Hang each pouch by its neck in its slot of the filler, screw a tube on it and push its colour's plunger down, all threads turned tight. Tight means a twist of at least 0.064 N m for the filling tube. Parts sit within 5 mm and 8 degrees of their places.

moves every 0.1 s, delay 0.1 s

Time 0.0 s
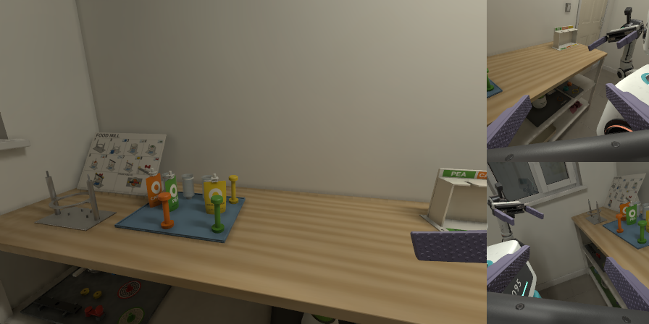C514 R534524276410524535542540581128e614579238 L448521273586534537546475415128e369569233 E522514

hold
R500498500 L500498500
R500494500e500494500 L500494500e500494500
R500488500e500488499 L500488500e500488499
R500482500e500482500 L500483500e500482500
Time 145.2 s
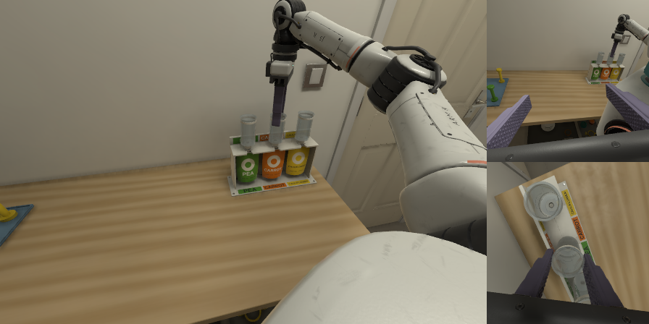C536 R529566395500600500467500405050e571524338 L437512200502534594597475507128e441560111 E457536

hold
hold
R500500500500496500500
R500500500500477500500e500497500
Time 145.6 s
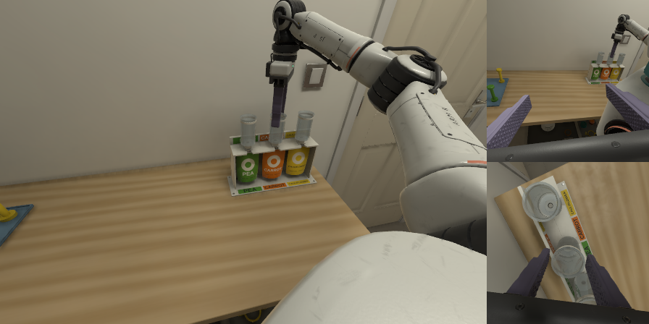C536 R529566395500600500470500405062e571524338 L437512200502534594597475507128e441560111 E457536

R500500500500458500500
R500500500500449500500
R500500500500447500500
R500500500500447500500
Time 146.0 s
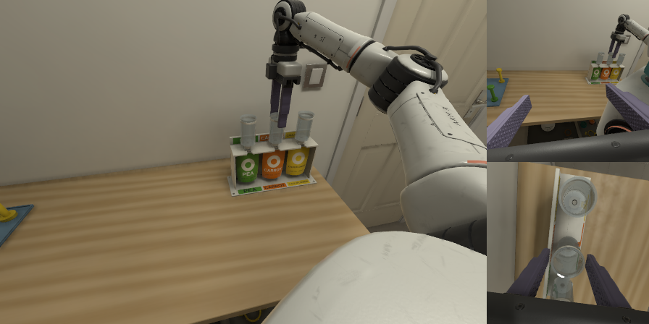C536 R529566395500600500539500408062e571524338 L437512200502534594597475507128e441560111 E457536

R500500500500447500500
R500500500500447500500
R500500500500448500500e501498499
R500500500500448500500
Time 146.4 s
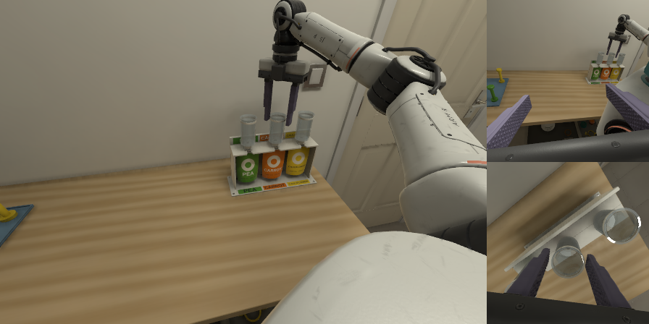C536 R529566395500600500593500464062e571524338 L437512200502534594597475507128e441560111 E457536

R500500500500447500500
R500500500500447500500
R500500500500447500500
R500500500500447500500
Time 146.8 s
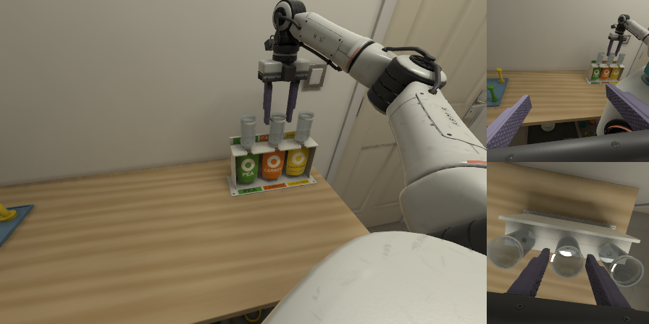C536 R529566395500600500591500542062e571524338 L437512200502534594597475507128e441560111 E457536

R500500500500447500500
R500500501500447500500
R500500501500448500500e501497498
R500500500500448500500
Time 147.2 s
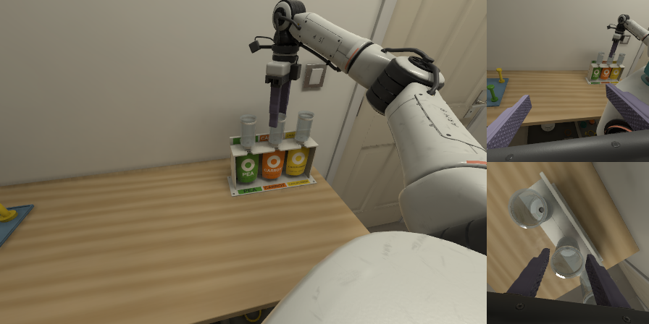C536 R529566395500600500533500595062e571524338 L437512200502534594597475507128e441560111 E457536

R500499499500447500500
R500500500500447500500
R500501500500447500500
R500500500500447500500
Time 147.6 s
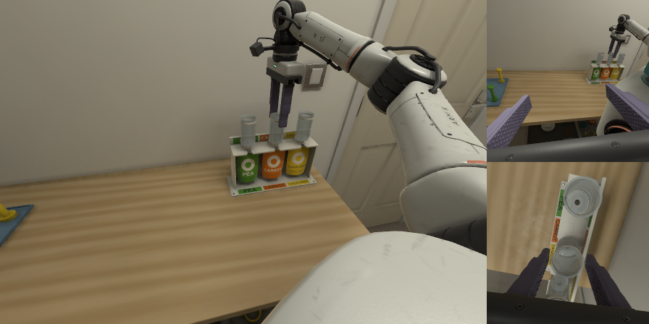C536 R529566395500600500454500589062e571524338 L437512200502534594597475507128e441560111 E457536

R500500500500447500500
R500500500500448500500
R500500500500448500500
R500500500500447500500
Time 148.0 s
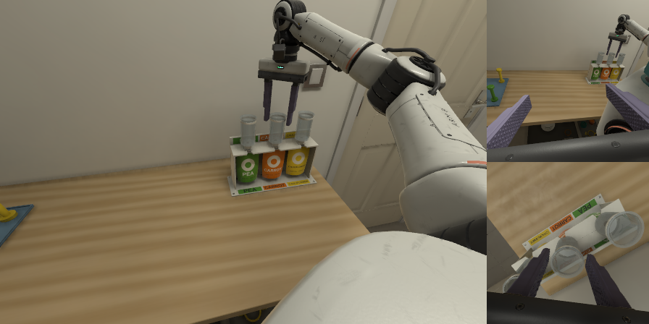C536 R529566395500600500404500529062e571525338 L437512200502534594597475507128e441560111 E457536

R500500500500451500500e500497499
R500500500500470500500
R500499500500489500500
R500500500
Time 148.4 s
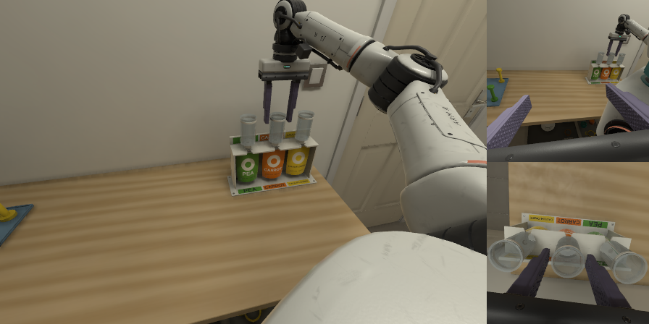C536 R529566395499600500402499482062e571524338 L437512200502534594597475507128e441560111 E457536

hold
R500500500500501499496
R500500500
R500500500500500500500
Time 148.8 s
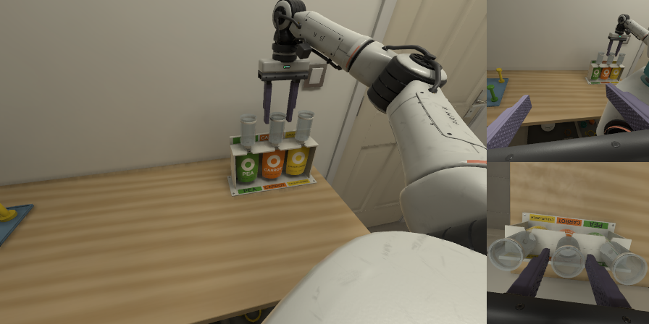C536 R529566395500600500402500483062e571523338 L437512200502534594597475507128e441560111 E457536

hold
hold
hold
hold
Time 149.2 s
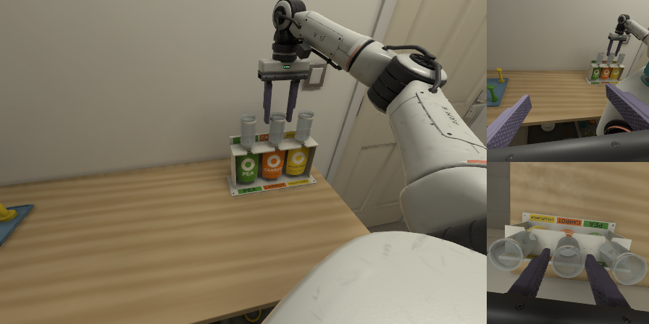C536 R529566395500600500402500482058e571524338 L437512200502534594597475507128e441560111 E457536

R500500500500500500496
hold
R500500500500500500496
hold
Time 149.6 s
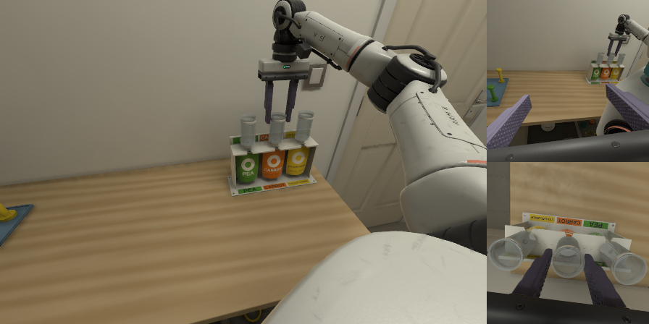C536 R529566395500600500402500482050e571524338 L437512200502534594597475507128e441560111 E457536

R500500500500500500496
hold
R500500500500500500496
R500500500500504500500
R500500500500522500500
R500500500500542500500
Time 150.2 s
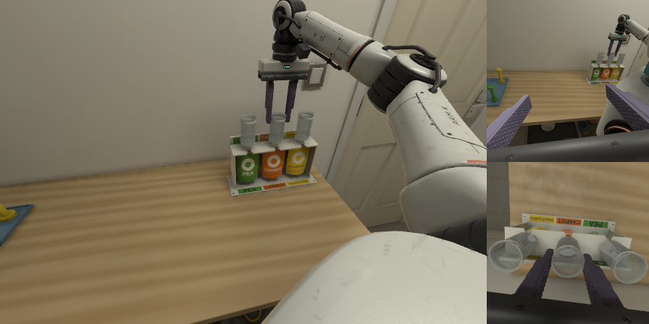C536 R529566395500600500400500497050e571524338 L437512200502534594597475507128e441560111 E457536

R500500500500551500500
R500500500500552500500
R500500500500553500500
R500500500500553500500
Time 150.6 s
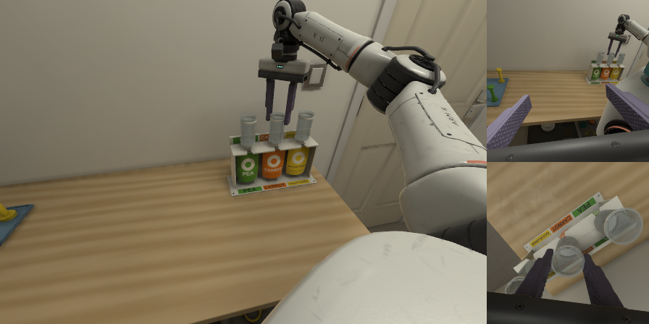C536 R529566395500600500427500568050e571524338 L437512200502534594597475507128e441560111 E457536

R500500500500553500500
R500500500500553500500e501496499
R500500500501553500500
R499500500501553500500
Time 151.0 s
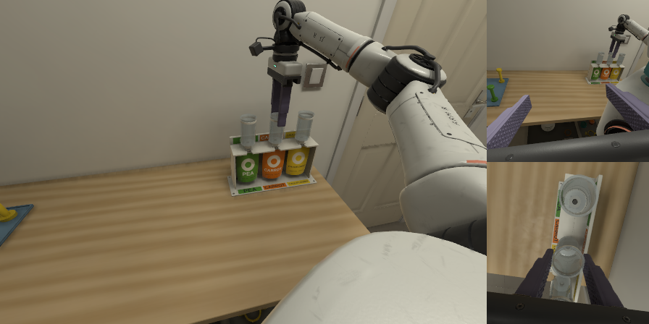C536 R529566395500600500499500600050e571523338 L437512200502534594597475507128e441560111 E457536

R500500500500552500500
R500500501500552501500
R500501500501553500500
R500501500501553500500
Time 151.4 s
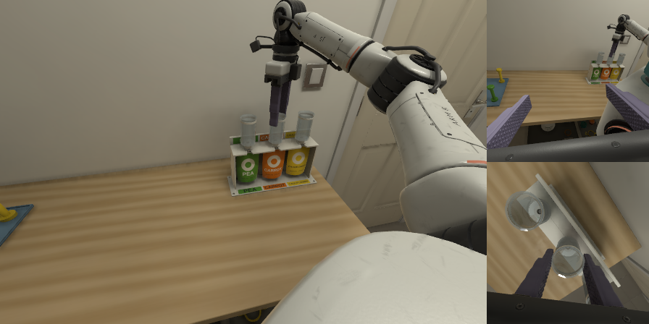C536 R529566395500600500571500570050e571524338 L437512200502534594597476507128e441560111 E457536

R500501500500553500500
R500501501500553500500
R500501500500553500500
R500501500500553500500e501497499
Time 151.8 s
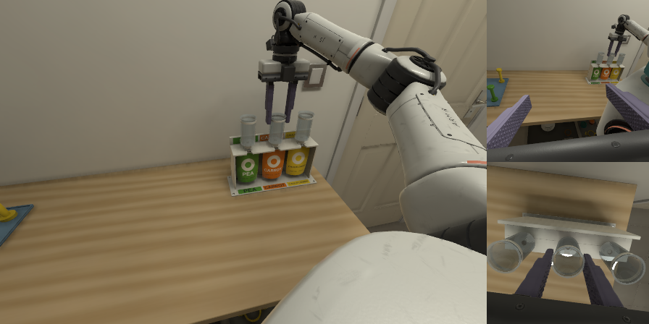C536 R529566395500600500600500498050e571525338 L437512200502534594597475507128e441560111 E457536

R500501500500553500500
R500500500500553500500
R500501500500552500500
R500501500500552500500
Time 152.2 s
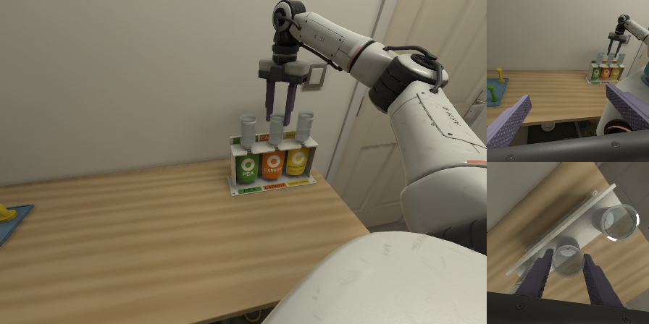C536 R529567395500600500568500427050e571524338 L437512200502534594597475507128e441560111 E457536

R500501500500553501500
R500500501500554501500
R501500501499555500496
R500500500499551500500e498496500
